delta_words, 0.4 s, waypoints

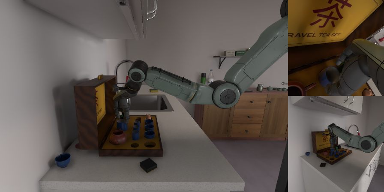R -109 272 680, 0 100 0, -58 0 81, 40, tips 19 15 149, 19 97 150, 7 53 89, -13 48 79. Base. Camera 354, 0 23 97, 100 0 0

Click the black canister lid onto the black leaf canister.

R right 11 up 28 near 22 ccw 8 close 1t500500500i500500500m500500500r500500500
